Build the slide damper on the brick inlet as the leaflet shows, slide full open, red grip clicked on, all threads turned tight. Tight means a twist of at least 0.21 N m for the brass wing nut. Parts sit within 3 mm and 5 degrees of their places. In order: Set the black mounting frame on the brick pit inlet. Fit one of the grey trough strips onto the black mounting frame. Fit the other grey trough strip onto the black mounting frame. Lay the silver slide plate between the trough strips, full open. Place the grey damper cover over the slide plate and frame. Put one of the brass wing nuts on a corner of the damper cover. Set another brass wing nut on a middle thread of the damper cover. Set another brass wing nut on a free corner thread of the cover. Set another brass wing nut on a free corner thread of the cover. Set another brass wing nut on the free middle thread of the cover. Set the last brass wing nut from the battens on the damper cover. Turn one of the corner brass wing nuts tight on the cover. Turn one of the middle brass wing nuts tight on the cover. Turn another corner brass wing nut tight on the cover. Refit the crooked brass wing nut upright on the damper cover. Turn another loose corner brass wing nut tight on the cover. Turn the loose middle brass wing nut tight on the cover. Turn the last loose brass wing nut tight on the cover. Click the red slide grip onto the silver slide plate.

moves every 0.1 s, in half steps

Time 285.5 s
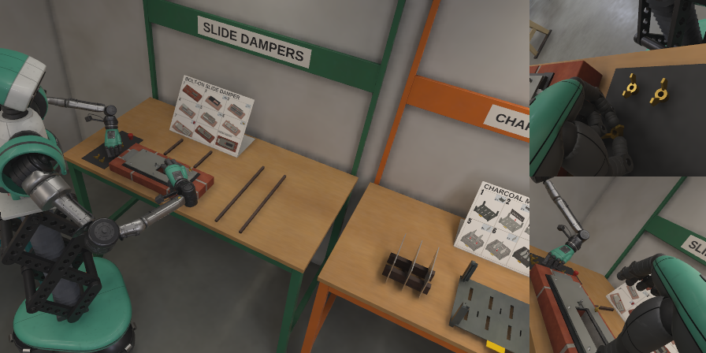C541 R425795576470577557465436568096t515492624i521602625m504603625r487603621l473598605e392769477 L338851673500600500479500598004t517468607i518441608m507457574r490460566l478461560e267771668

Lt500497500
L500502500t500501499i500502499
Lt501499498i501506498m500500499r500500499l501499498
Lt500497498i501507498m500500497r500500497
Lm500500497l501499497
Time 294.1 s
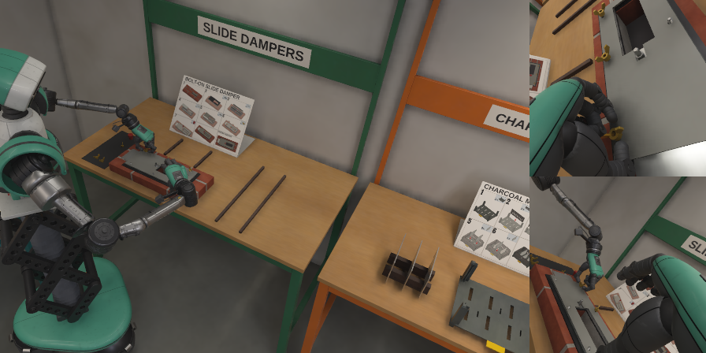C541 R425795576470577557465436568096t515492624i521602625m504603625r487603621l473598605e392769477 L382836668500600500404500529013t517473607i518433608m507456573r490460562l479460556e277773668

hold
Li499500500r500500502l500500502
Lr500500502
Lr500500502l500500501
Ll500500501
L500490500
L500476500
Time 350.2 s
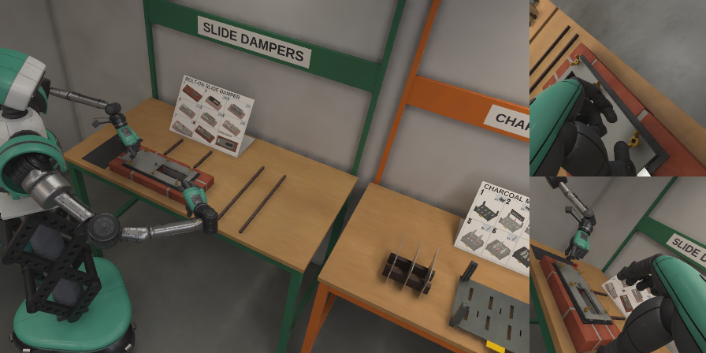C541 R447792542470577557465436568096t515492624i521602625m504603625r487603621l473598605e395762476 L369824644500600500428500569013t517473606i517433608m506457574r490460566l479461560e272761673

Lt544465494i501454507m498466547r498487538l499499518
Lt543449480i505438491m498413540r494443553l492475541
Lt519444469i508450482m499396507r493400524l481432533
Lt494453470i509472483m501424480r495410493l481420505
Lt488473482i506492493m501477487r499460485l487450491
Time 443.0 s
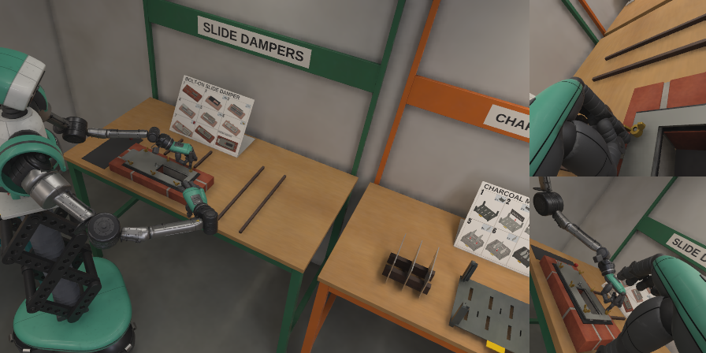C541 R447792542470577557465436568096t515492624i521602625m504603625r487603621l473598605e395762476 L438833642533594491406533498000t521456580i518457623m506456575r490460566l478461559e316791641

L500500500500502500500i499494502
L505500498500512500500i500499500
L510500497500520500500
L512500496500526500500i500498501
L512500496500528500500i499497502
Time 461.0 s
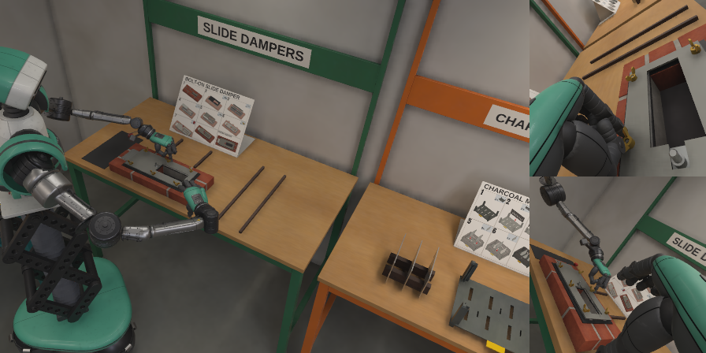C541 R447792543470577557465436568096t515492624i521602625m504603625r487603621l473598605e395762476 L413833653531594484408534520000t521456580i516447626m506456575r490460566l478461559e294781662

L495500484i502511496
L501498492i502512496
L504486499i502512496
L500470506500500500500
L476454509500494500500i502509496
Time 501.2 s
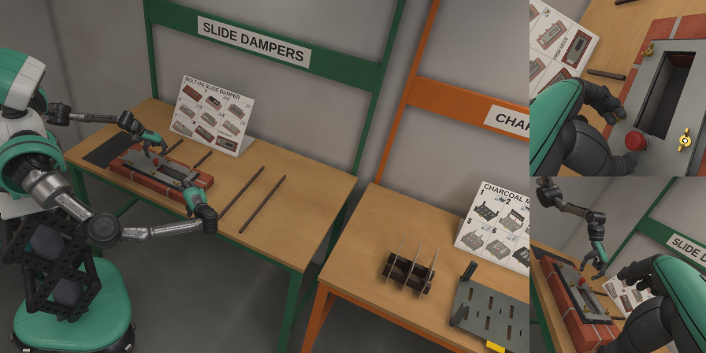C541 R447792542470577557465436568096t515492624i521602625m504603625r487603621l473598605e395762476 L398820644500600500407500463042t515482624i524425625m507425625r490460566l478460559e294785659

hold
hold
Lt505498501i500496501m500499500
Lt528484499i501481499m500486503r500501505l500500501
Lt548463486i502458492m499465502r498491535l500500517
Lt548444469i503442475m498442491r494449554l492479541
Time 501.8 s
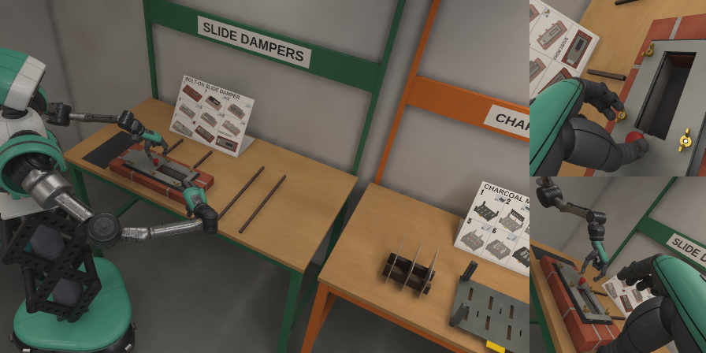C541 R447792542470577557465436568096t515492624i521602625m504603625r487603621l473598605e395762476 L399820644500600500407500463046t543468623i525404624m507410628r490461576l479462563e294785659

Lt521436456i502453474m498442479r493405531l482436537
Lt495448462i501476482m498464481r495411501l481424512
Lt484468476i500491491m499485488r498449482l488440485
Lt493490492i499501501m500497498r500487491l497475484
Lt496505505i493522518m499521513r500506504l499493494
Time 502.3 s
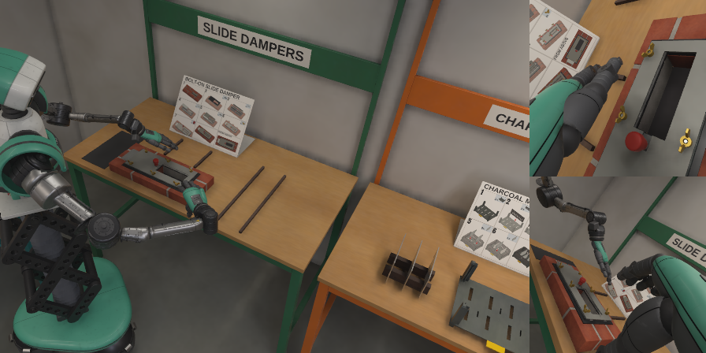C541 R447792542470577557465436568096t515492624i521602625m504603625r487603621l473598605e395762476 L399820644500600500407500463027t559397574i527358599m504352608r483362604l460381589e294785659

Lt494521513i490554530m499569515r502542516l502519512
Lt483534513i492580523m501596482r505585497l511561511
Lt472543503i497570508m503576454r506584460l517577482
Lt471539494i500542498m503534454r505551451l514556461
Lt481525494l509521466
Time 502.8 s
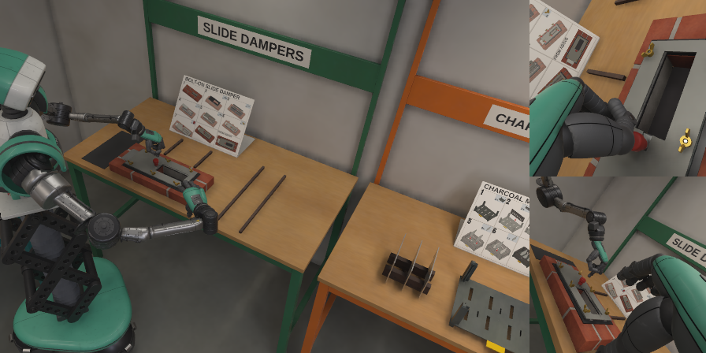C541 R447792542470577557465436568096t515492624i521602625m504603625r487603621l473598605e395762476 L399820644500600500407500463000t533443585i517447626m506456582r489459580l475459578e294785659

Lt490513498i500503499m500501492l503503486
Lt496503498i501504499r500500494l501500494
L500500500501500496500t497502498i500502499m500500499r500500495l500500495
L497502501501500492500
L494504500501500484500
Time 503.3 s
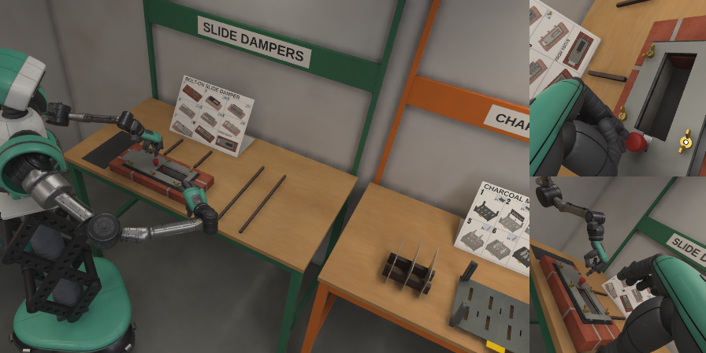C541 R447792542470577557465436568096t515492624i521602625m504603625r487603621l473598605e395762476 L399820644502600500407502463000t521456581i517453624m506456574r490460567l477462560e293785659

L492506499503500473500
L490506499503500467500i500498501
L488506498504500465500i500498501
L490506499504500470500
L494504498503500480500
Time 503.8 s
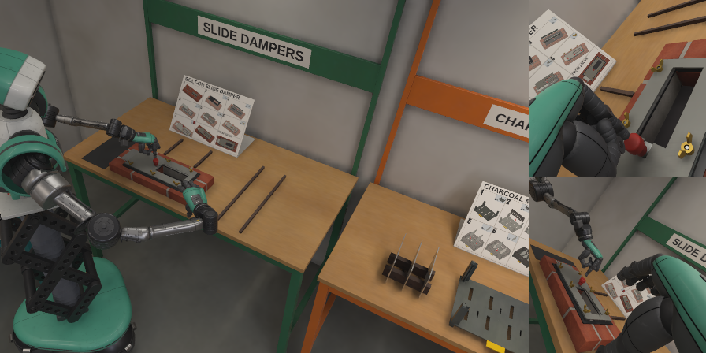C541 R447791542470577557465436568096t515492624i521602625m504603625r487603621l473598605e395762476 L397822644527596503411526463000t521456580i518453624m506456574r490460566l477462560e279786657

L498502499500500487500
hold
hold
hold
L501506498
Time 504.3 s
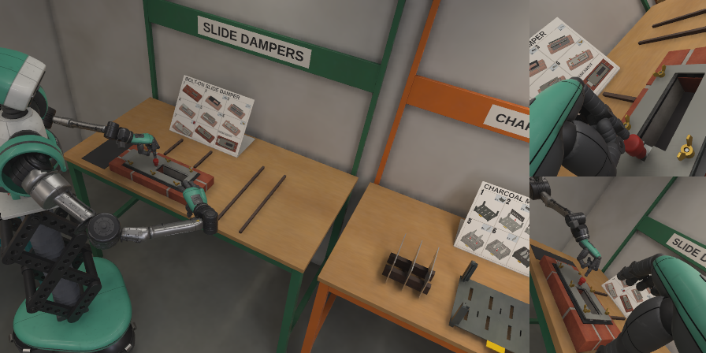C541 R447792542470577557465436568096t515492624i521602625m504603625r487603621l473598605e395762476 L397822644534594504413533464000t521456580i518452625m506456574r490460566l477462560e277787657

L501510498
L501512498
L500510500
L500506500
hold
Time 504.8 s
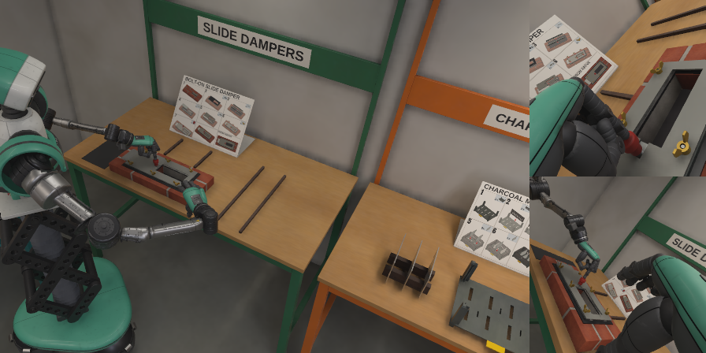C541 R447792542470577557465436568096t515492624i521602625m504603625r487603621l473598605e395762476 L397824644534594504413533464000t521456580i518452625m506456574r490460566l477462560e277788656

hold
L500500500
L500506500
L500512500
L500514500
L498516499
L498520499
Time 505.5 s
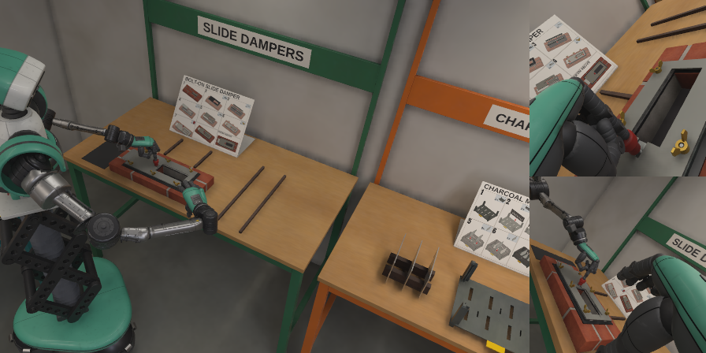C541 R447791542470577557465436568096t515492624i521602625m504603625r487603621l473598605e395762476 L398826644535594504413534464000t521456580i518452625m506456574r490460566l477462560e276788655

L499524502i499500500
L499528502
L497530501
hold
L497528501
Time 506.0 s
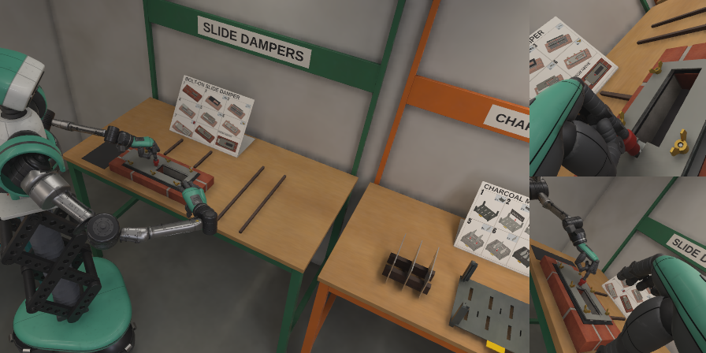C541 R446791542470577557465436568096t515492624i521602625m504603625r487603621l473598605e395762476 L398826644536593504414535464000t521456580i517451625m506456574r490460566l477462560e276789654

hold
Li500502499
hold
L497534501
L497538501i500501500
L497542501i499500500
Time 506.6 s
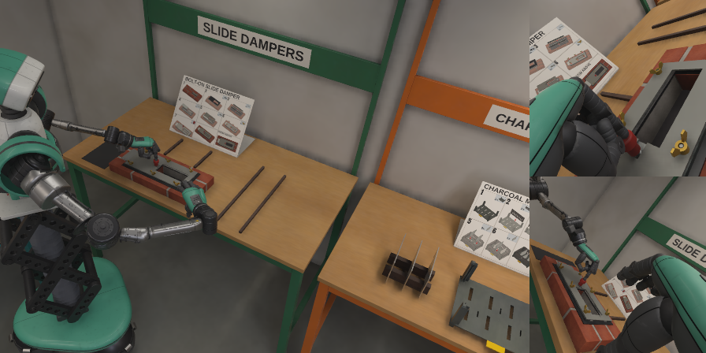C541 R446791542470577557465436568096t515492624i521602625m504603625r487603621l473598605e395762476 L398826644537593504414536464000t521456580i517451625m506456574r490460566l477462560e276789654

L497544501i500501500
Li500503499
L497546501
Li500504499
L497546501
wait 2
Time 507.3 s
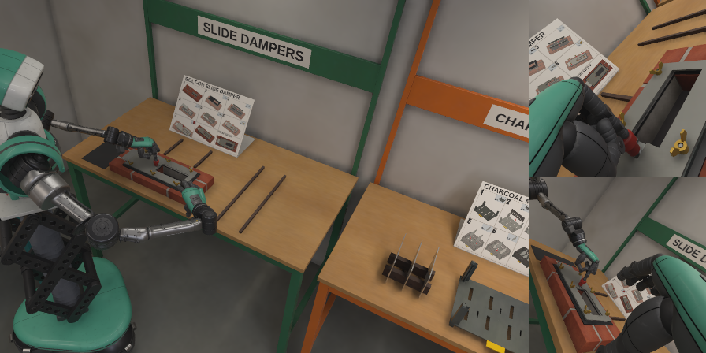C541 R446791542470577557465436568096t515492624i521602625m504603625r487603621l473598605e395762476 L398826644538593505414537464000t521456580i517451625m506456574r490460566l477462560e276789654

L497550501i501504499
L497552501
hold
hold
Li500503499
hold
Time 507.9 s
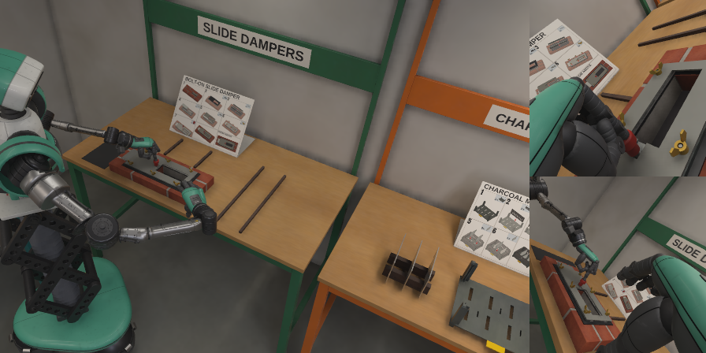C541 R446791541470577557465436568096t515492624i521602625m504603625r487603621l473598605e395762476 L398826644538592505414537464000t521456580i517452624m506456574r490460566l477462560e276789654

L497552503
hold
hold
L495556502
L495558502
L495560502i500502499
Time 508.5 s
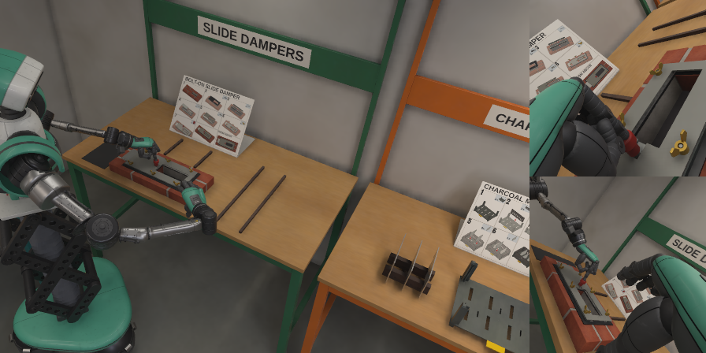C541 R446791541470577557465436568096t515492624i521602625m504603625r487603621l473598605e395762476 L398826644538592505414537465000t521456580i517452624m506456574r490460566l477462560e276789654

L495562502
hold
hold
L495550502
L495538502
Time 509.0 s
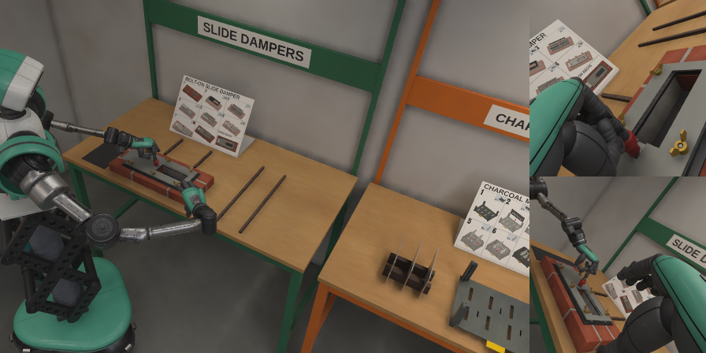C541 R446791541470577557465436568096t515492624i521602625m504603625r487603621l473598605e395762476 L398826644538592505414537465000t521456580i517453624m506456574r490460566l477462560e276789654

L497518503
L497496503
L497474501
L497454501i500501499
L498454499
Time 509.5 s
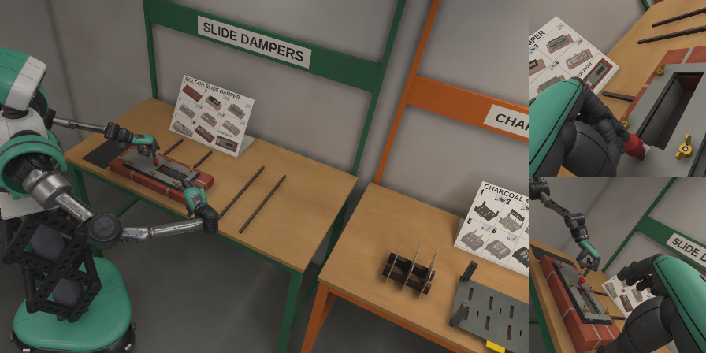C541 R447791542470577557465436568096t515492624i521602625m504603625r487603621l473598605e395762476 L397821644534594504413533464000t521457580i518456623m506456574r490460566l477462560e276787656

L498468499
L500484500
hold
hold
hold
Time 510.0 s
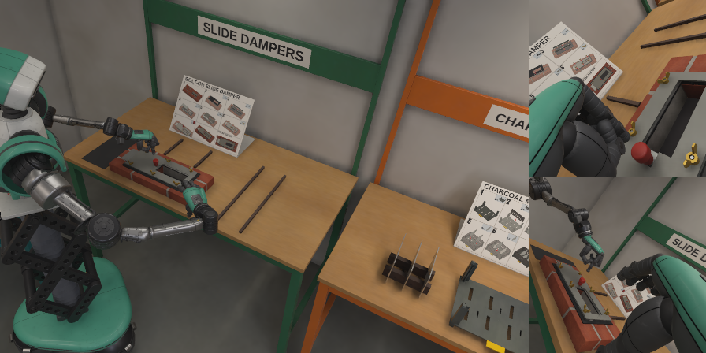C541 R447791542470577557465436568096t515492624i521602625m504603625r487603621l473598605e395762476 L397817644534594504413533464000t521457580i518456623m506456574r490460566l477462560e277786657

Li499495502
Lt500499507i499486504m500500504
Lt498506528i499470506m499496522
Lt496530542i502459503m498473543l501499500
Lt495553534i504456499m499448544
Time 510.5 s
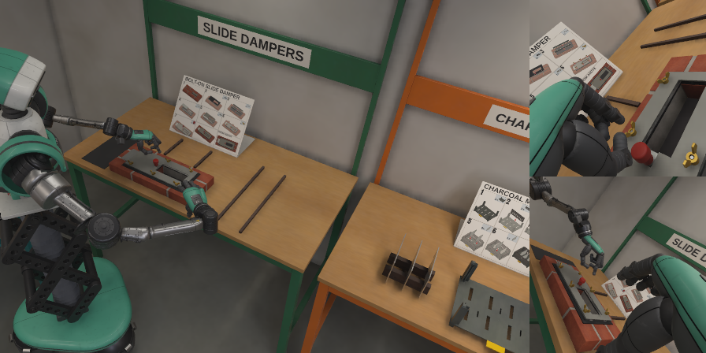C541 R447791542470577557465436568096t515492624i521602625m504603625r487603621l473598605e395762476 L397817644534594504413533464024t518472617i518422629m504443609r490460566l478461560e277786657

Lt497544517i505470497m500445527
Lt499528500i505479495m502465506l501500500
Lt499511497m502483500
Li502494498
hold
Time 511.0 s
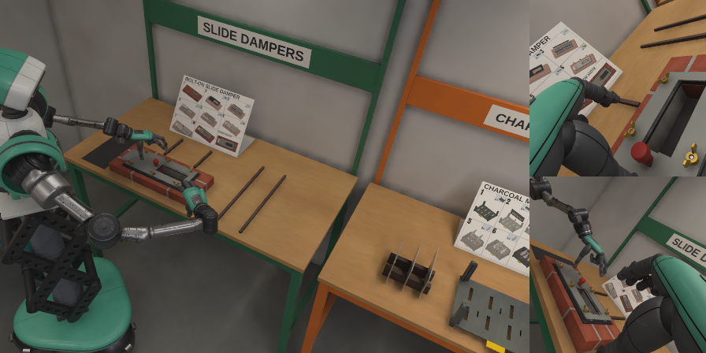C541 R447791542470577557465436568096t515492624i521602625m504603625r487603621l473598605e395762476 L397817644534594504413533464096t515512623i523398625m507394626r490460566l479461560e277786657

Lt500492501i501500500m500504500
L502504501500500506500t500486502i500507500m500510500
L504508499499500515500t500483501i500510500m500511500
L508512501498500525500t500487500i500509499m500511500
L509518503497500533500t500490500i500509499m500512500
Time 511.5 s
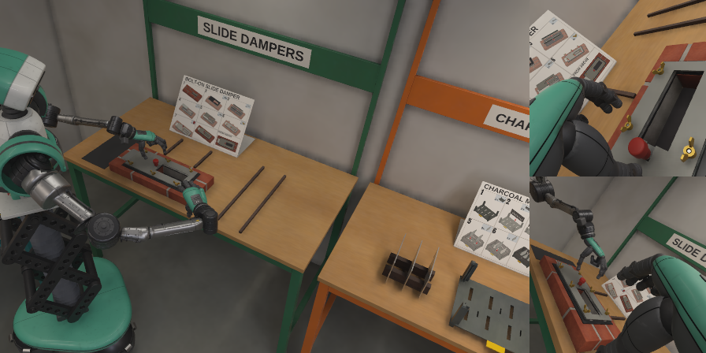C541 R447791542470577557465436568096t515492624i521602625m504603625r487603621l473598605e395762476 L398819644521598502409521463070t515493624i524409625m506407626r490460566l479461560e282786658

L510520501496500535500i500510500m500512500
L508520501497500533500t500486499i500505500m500504499r500500499l500500499e556494503
L506524500498502525500t500497500m500501500l501500500
L502528501498500512500t500497500i500505500m500505500l500500501
L500530500499500504500t500498500i500511500m500511500l500500501
